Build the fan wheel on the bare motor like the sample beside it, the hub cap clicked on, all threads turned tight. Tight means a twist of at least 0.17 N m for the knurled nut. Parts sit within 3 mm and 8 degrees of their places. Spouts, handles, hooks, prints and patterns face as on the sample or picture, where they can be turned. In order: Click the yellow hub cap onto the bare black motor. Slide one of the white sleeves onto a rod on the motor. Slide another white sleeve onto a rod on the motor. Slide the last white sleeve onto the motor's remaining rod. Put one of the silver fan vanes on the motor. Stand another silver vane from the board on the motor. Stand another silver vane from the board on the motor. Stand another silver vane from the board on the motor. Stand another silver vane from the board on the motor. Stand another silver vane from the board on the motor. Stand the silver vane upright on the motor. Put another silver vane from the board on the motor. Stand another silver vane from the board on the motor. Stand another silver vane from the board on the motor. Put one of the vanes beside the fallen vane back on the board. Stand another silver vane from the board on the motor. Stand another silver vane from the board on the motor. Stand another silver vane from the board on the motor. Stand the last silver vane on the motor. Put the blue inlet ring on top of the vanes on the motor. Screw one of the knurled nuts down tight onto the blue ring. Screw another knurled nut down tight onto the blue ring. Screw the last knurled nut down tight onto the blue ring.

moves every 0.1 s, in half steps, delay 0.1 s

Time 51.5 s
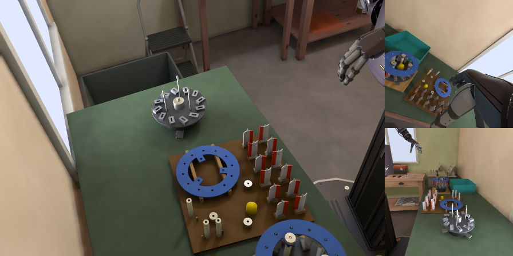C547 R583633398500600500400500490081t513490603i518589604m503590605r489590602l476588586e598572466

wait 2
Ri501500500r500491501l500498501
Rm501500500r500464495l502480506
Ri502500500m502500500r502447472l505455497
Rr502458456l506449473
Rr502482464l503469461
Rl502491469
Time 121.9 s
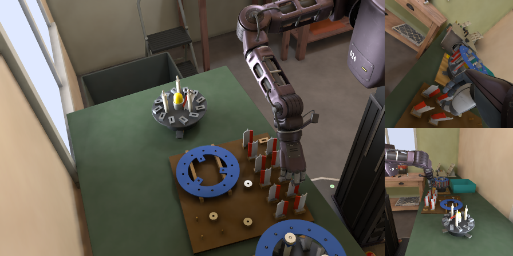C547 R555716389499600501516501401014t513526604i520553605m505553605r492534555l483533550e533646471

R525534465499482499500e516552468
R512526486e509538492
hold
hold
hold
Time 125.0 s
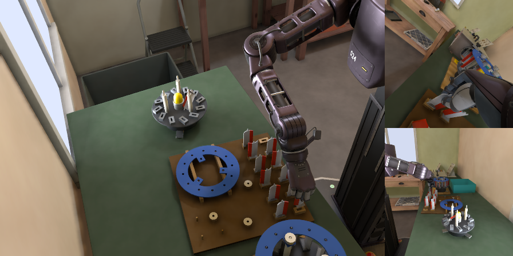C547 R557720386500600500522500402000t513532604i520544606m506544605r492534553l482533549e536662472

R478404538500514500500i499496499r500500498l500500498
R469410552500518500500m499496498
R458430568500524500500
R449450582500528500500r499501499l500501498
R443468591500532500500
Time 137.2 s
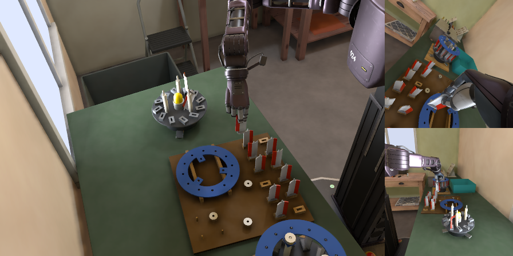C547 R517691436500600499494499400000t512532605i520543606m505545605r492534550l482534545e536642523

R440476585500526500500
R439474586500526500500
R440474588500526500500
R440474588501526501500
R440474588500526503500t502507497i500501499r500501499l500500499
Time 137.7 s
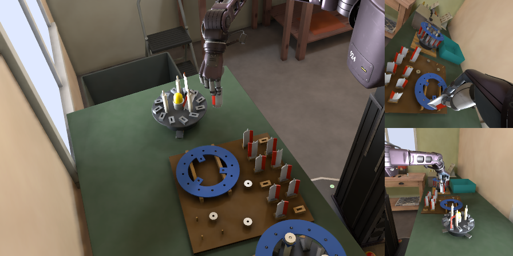C547 R500685459499600498471498404000t512532605i520543606m505545605r492534550l482534545e543640537

R440476588500526503500e525490532
R439476589500526500500e522486526
R439480586500526500500
R437484588501528501500
R439488589501528501500
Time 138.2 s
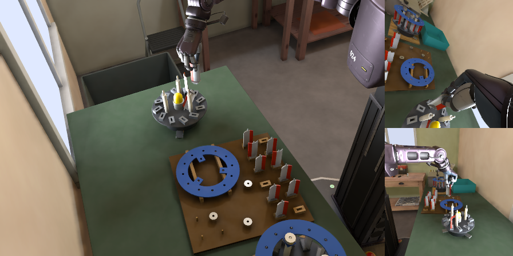C547 R483680483498600498449497414000t512532604i519543606m505545605r492535549l482534545e548638543

R439492589501528501500
R439502589500526503500
R440512588500526503500
R452536571501522501500e489514488
R468570545501514501500e490528487
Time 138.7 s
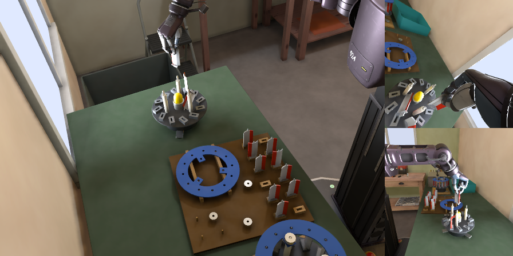C547 R467682505497600498431497428000t512532604i519543606m505545605r492535549l482534545e547640542

R484598521501508501500e492540489
R496610507e495550489
R500598500e496548487
R501576499e496538487
R503546497e496524490
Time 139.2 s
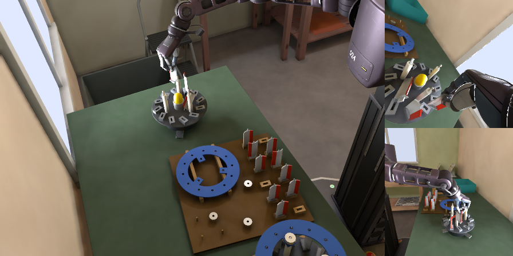C547 R465707509497600498429497430000t512532604i519543606m505545605r492535549l482534545e545651538

R503520497e499510496
hold
hold
hold
hold
R501500499499510499500
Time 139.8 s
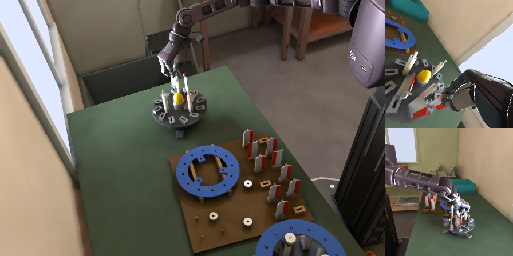C547 R465710508497600499428497430000t512532604i520543606m505545605r492535549l482534545e545652538

R501504499496520498500
R503508500494524497500
R504512499494524497500
R503518497497516500500
R501520499t503507498i500500499
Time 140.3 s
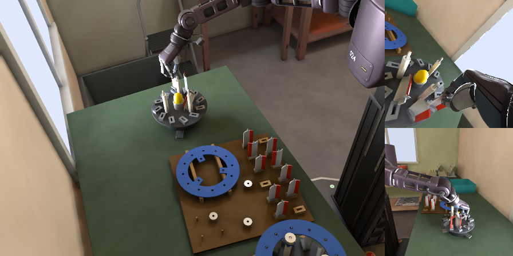C547 R465712509498600495418496444000t512532604i520543606m505545605r492535549l482534545e546653539

R503514497500500500500
hold
R504500499
hold
hold
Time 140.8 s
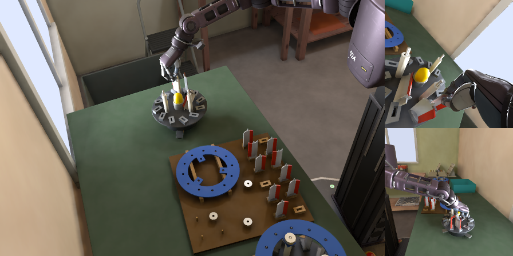C547 R465715509498600495417496444000t513532604i520543606m505545605r492535549l482534545e546654539

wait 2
R501498499t501503499m500499499
Rt500499500m500500501
Rt500498500i500502501m500502500
Rt500496500i500507502m500505500
Rt500494500i500513501m500507500r500500501l500500501
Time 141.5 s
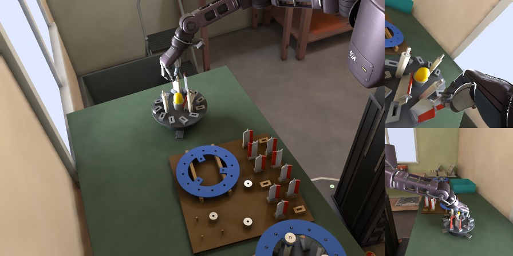C547 R465715509498600495417496444002t512530604i519543606m505546605r492535549l482534545e546654539

R503496497i500508499r500500502l500499502
Rt500499500i500506499m500503500l501498503
Ri501502499r500500502
Rl500500501
Rr500500502l500500501
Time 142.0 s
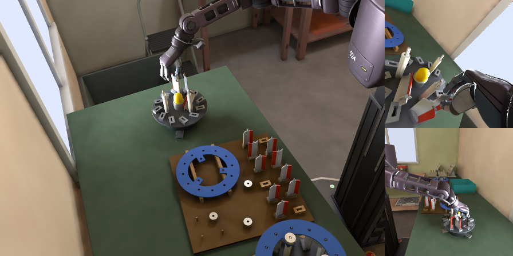C547 R465714509498600495417496444014t512526604i520553605m505552605r492535552l482532548e546654539

R501486499l500500501
R501468499r500500502l500500501
R503454497500496500500l500500501
R504448496500490500500
R504452499503480500500r500499501l500501501
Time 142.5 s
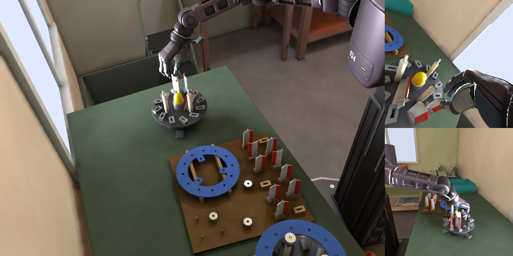C547 R465707508499600495419496442014t512526604i520553605m505552605r492535554l482532549e546650540

R501462499504472499500
R501470499504466499500
R500474497503464500500
R503476497503464500500
R503476497504464499500
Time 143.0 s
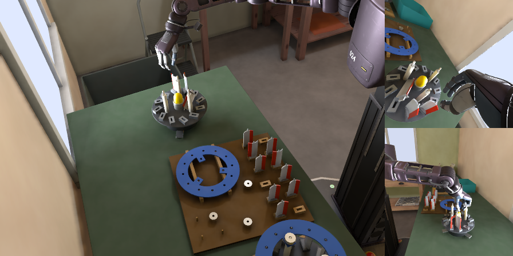C547 R465699509500600498439498421014t512526604i520553605m505552605r492534555l482533550e542649535

R503478497504468502500
R503484497504474502500
R503490497503484500500
hold
R504496499500498500500
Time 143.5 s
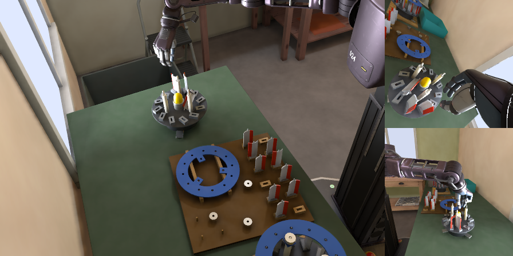C547 R464696509500600500456500410014t512526604i520553605m505552605r492534555l482533550e538648528

hold
hold
hold
B500496505
B499487513
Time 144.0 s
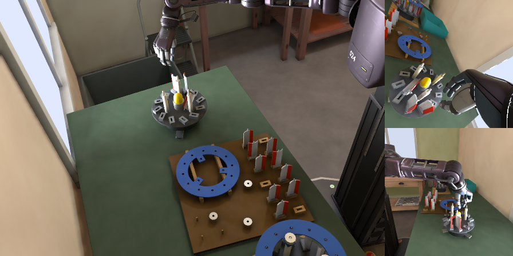C547 R464695508500600500456500410014t512526604i520553605m505552605r492534555l482533550e538648528

R501500499 B498477522
B498469530
B498462537
B498455544
B497449550
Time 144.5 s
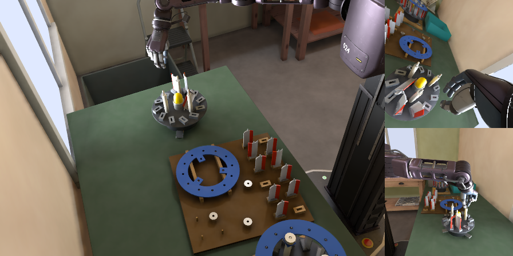C547 R457695505500600500467500405014t512526604i520553605m505552605r492534555l482533550e527648534

B497446554
B498443556
B498443556
B498443556
B498446554
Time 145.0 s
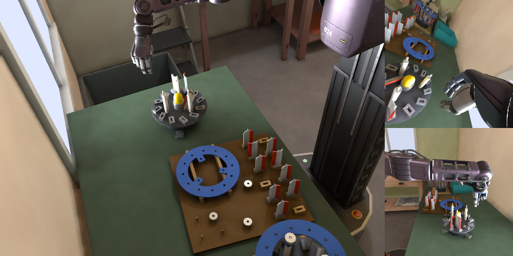C547 R444696498500600500488500401014t512526604i520553605m505552605r492534555l482533550e507648540

B498450550
B498455545
B498461539
B498468532
B498476524
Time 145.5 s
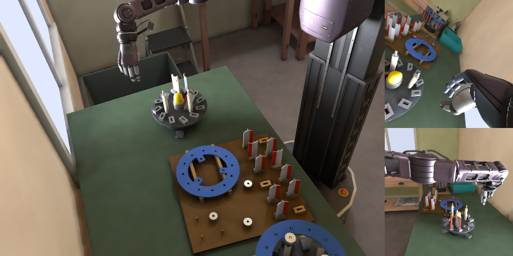C547 R436696490500600500504500400014t512526604i520553605m505552605r492534555l482533550e491648542

B499485515
hold
hold
hold
R526502489 B500499501
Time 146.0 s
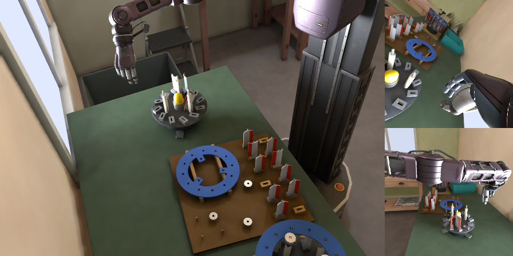C547 R435695488500600500507500400014t512526604i520553605m505552605r492534555l482533550e489648542

R547510477500498500500
R571514465500496500500
R589516454500496500500
R599516444500494500500
R599516444e501498516
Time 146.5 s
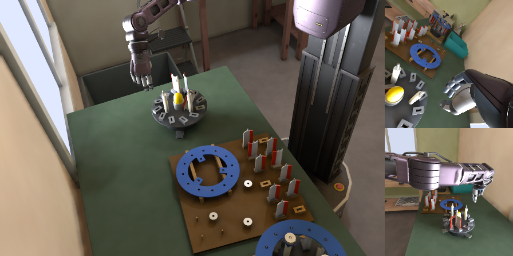C547 R453699478499600501510501400014t512526604i520553605m505552605r492534555l482533550e489650552

R597518445499494499500
R596518447
R596518447499494499500
R596516447
R597518445500496500500
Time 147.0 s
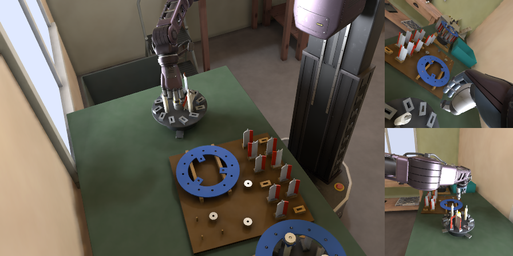C547 R477704465500600500514500401014t512526604i520553605m505552605r492534555l482533550e489650550

R596518447500494500500e498500460
R596518447500494500500
R596516447500496500500
R597518445500496500500
R596520447500494500500
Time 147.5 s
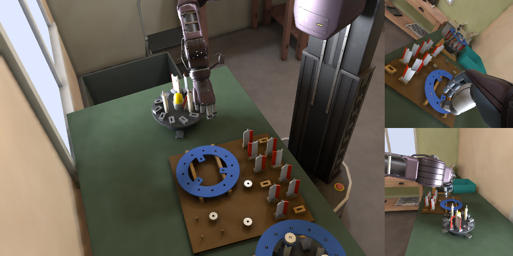C547 R502709451499600500519500402014t512526604i520553605m505552605r492534555l482533550e489652538

R596518447
R594518448499496499500
R593524450499496499500e521522433
R587528452500496500500
R563534465500496500500
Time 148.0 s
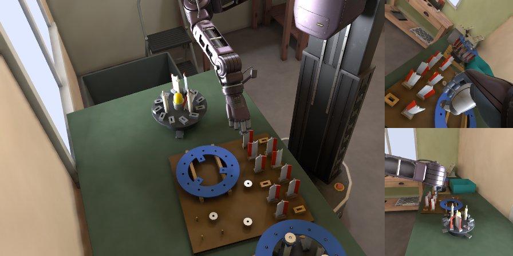C547 R526715438500600500522500403014t512526604i520553605m505552605r492534555l482533550e494658520

R536536480
R516526493
hold
hold
hold
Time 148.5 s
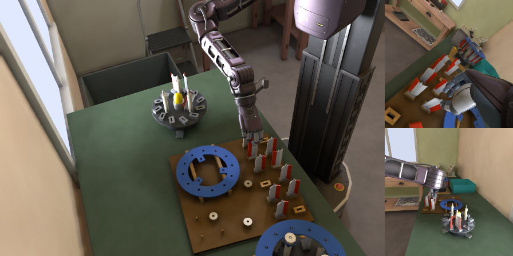C547 R530720435500600500524500403014t512526604i520553605m505552605r492534555l482533550e497662517

hold
R503518500
R501538501
R501544501
R501536501
R503520500
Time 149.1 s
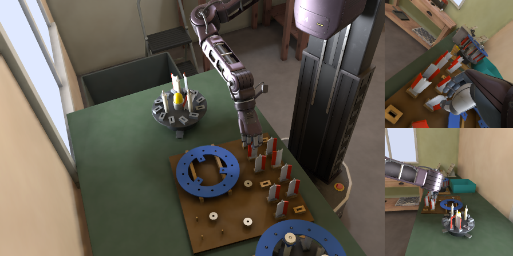C547 R530727436500600500524500403014t512526604i520553605m505552605r492534555l482533550e498666517

hold
hold
hold
Rt500505500i500495500m500495500
hold
Rt500505500i500495500m500495500
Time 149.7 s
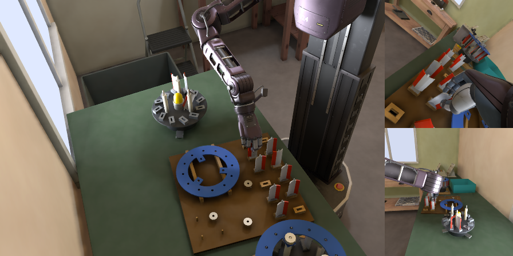C547 R530729436500600500524500403007t512530605i520550605m505549605r492534555l482533550e499667517

Rt500505500i500494500m500495500
Rt500505500i500495500m500495500
Rt500505500i500495500m500495500
R503488500t500504499i499498499m500498499
R503470500t501507497i498497498m499498498r500500498l501500498
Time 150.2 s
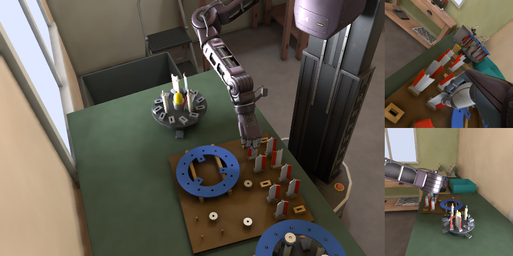C547 R530728436500600500524500403000t512533605i521545606m506545606r492534555l482533550e499666517

R497444503i498498498
R491420511500502500500t501511497i500497499m499493498r500500497e477448516
R478410524500506500500m500494498l500500498
R464410537500508500500
R452422548500510500500r500500498l500500498
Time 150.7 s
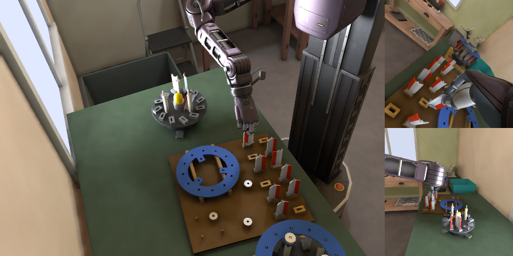C547 R525709440500600500520500402000t512532605i520542606m505544606r492534552l482533547e493655523

R439434558500512500500
R434446564500514500500
R432454568500514500500
R431456569500514500500e492466588
R429458568500514500500r500501499l500501499
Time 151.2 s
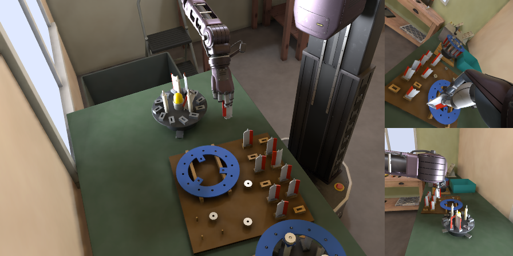C547 R507695457500600499508499400000t512533605i520542606m506544606r492534550l482533546e488646545

R429460568500516500500
R429460568499516501500
R429464571499514501500
R428470572500514500500
R425480572500516500500
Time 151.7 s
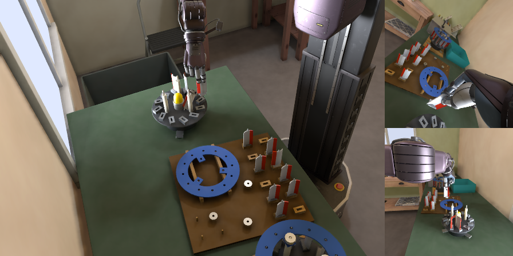C547 R488686475500600497495497400000t512533605i520542606m506544606r492535550l482534545e491642565

R424492571500516500500e519494560
R425506572501516501500e520494556
R425518572501516501500
R428532569499514501500
R432548565499514501500
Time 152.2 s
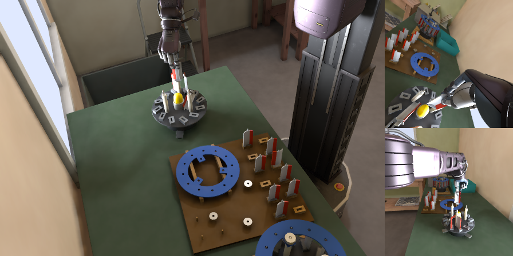C547 R467688493499600497481497402000t512533605i520542606m506544606r492535550l482534545e495642579

R442564555500512500500
R455580543501510501500
R468582530501508501500
R484568515
R497544506
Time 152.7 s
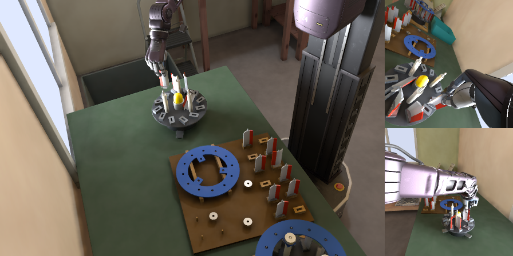C547 R456707504499600497473497404000t512533605i520543606m506544606r492535550l482534545e497647581

R501518501
Rt502511496i499498499m499494497
hold
hold
hold
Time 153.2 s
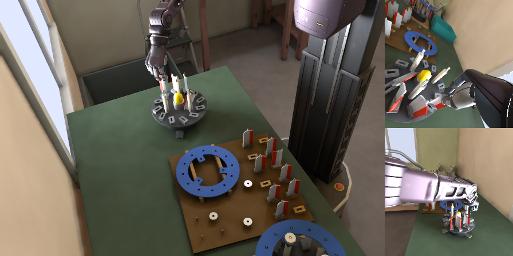C547 R456709504499600497473497404000t512532605i520542606m505544606r492535550l482534545e497648581

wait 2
R501504499500510500500
R500508497501518499500
R499510496503522497500
R499514496503522497500
R500520497501516499500
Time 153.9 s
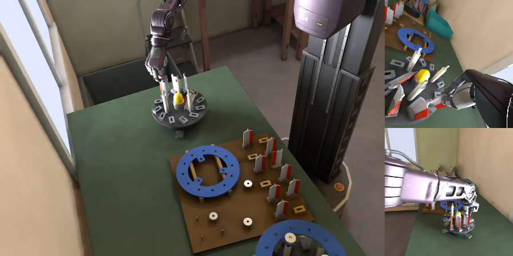C547 R455711503500600499461499408000t512532605i520542606m505544606r492535550l482534545e496648580

R503522500
R503514500
hold
hold
hold
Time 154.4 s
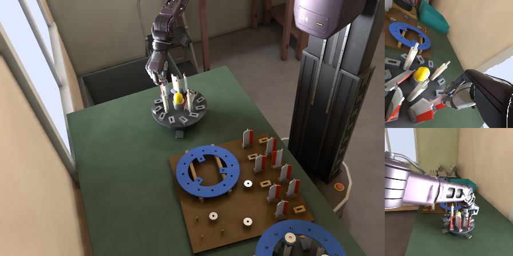C547 R455715503500600499457499410000t512532605i520542605m505543606r492535550l482534545e496649579

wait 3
Rt501506499i500499500m500497499
Rt500501500i500501500m500499500
R503500500t500498500i500502501m500502500
Rt500496499i501506501m500505499
Rt501492499i500512500m500510499r500500501l500500501
Ri500513500m500508500r500500503l500500502
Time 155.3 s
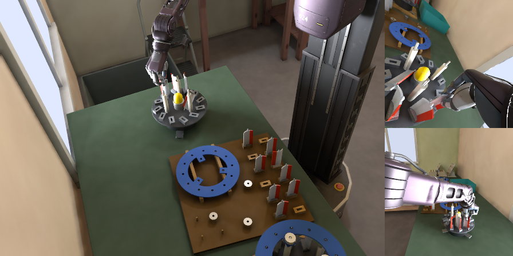C547 R455715503500600499457499410008t512527605i520547607m505549605r492535550l482534545e496649579

R501498499t500498499i500507498l500500503
Rt500501500i500502499m500501500r499500503
Rt500502500i500499500
Rr500500502l500500501
R503486500l500500501
R503468500
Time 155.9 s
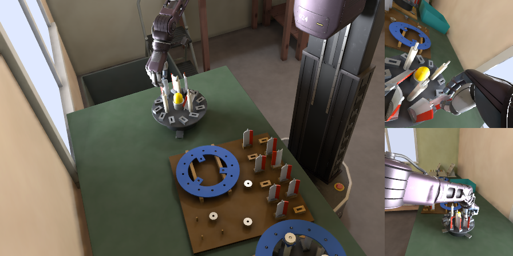C547 R455715503500600499457499410015t513526605i520553606m505553605r492534554l482534548e496649579

R510450493500498500500r500499501e500478506
R524444479500496500500
R545450463500492500500l501499501
R565464443500486500500
R581478431500482500500
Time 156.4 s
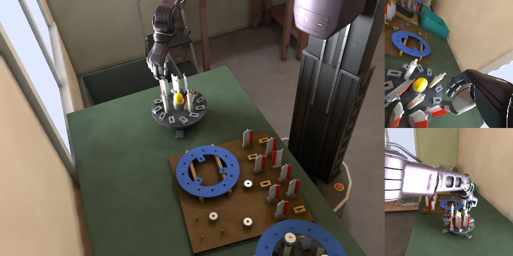C547 R461703499500600499461499408015t513526605i520553606m505553605r492534555l482533549e496645579

R586486425500482500500
R586496425500482500500
R588502424500482500500
R586508425501482499500e480504442
R585510427500482500500
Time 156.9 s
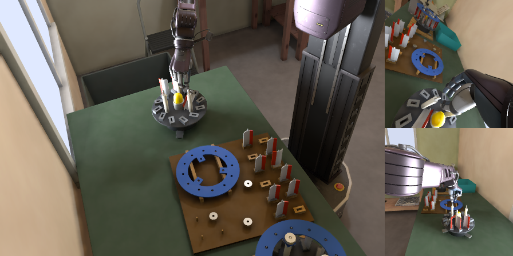C547 R483701480500600499476499403015t513526605i520553606m505553605r492533555l482533550e491647567

R586514428500482500500
R585518430500482500500
R584518428500482500500
R584518428500482500500
R585516427500482500500e502516412
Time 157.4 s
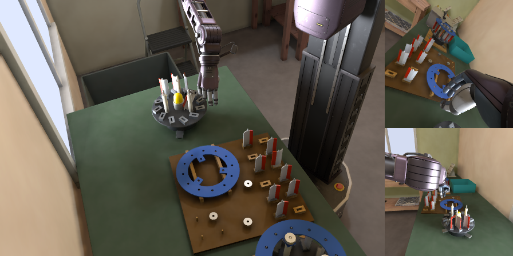C547 R505705461500600500492500400015t513526605i520553606m505553605r492533555l482533550e489652546

R586518428500482500500e508516410
R585516430500482500500e515518408
R586518428500482500500e522522407
R585518430499484501500e527520410
R585518430499484501500
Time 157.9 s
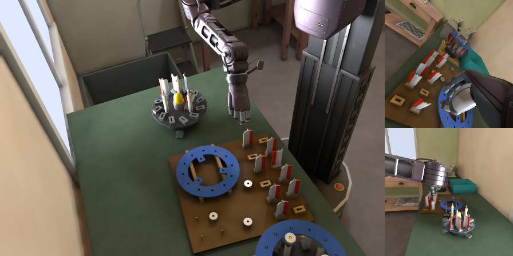C547 R527710443500600500509500400015t513526605i520553606m505553605r492533555l482533550e494656522

R585520430500482500500
R582524430500482500500
R568530443500486500500
R546538464497492500500
R523532484497496500500
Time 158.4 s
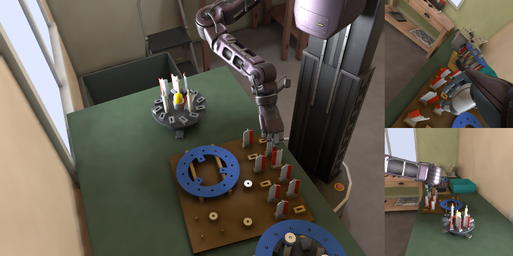C547 R547717427500600501522501403015t513526605i520553606m505553605r492533555l482533550e505663504

R509518495
hold
R501500501
hold
hold
hold
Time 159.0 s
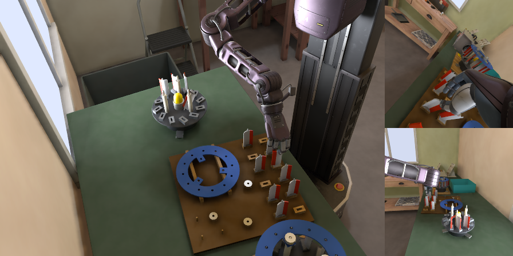C547 R548720425500600500523500403015t513526605i520553606m505553605r492533555l482533550e506664503

hold
hold
R500500500
hold
hold
R503500500
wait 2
R503518503
R503536503
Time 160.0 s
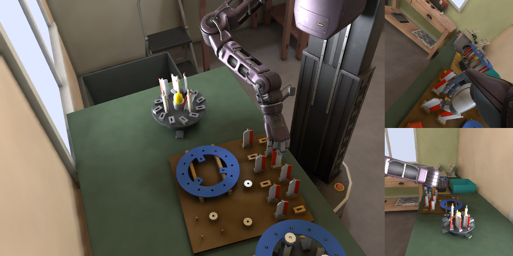C547 R548722425500600500523500403015t513526605i520553606m505553605r492533555l482533550e506665503

R503542503
R503534500e507514499
R503520500
hold
hold
